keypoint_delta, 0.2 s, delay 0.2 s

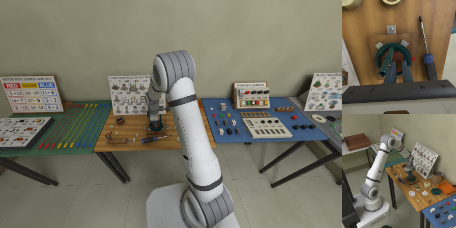R -105 647 549, 0 100 0, 5 0 -100, 13. Base. Camera 710, 0 71 71, 100 0 0

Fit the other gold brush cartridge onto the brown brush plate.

R500503499501500487500500513 B500500500
